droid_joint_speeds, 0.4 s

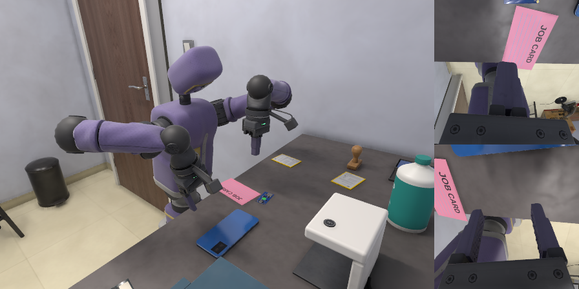R joints -13 116 31 120 -53 72 -140, 312 -194 67, 3 29 -96, -3 -96 -29, 51. L joints 116 22 -76 98 -69 102 -101, 333 10 122, -1 -9 -100, -4 -100 9, 0. Torso joints 264. Camera 728 -564 451, -63 66 -40, 74 67 -5

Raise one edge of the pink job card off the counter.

[-0.03, -0.33, 0.06, 0.22, 0.20, -0.36, 0.06, 0.25, -0.28, 0.19, 0.00, 0.47, -0.13, -0.43, 0.08, 1.00, 0.000]
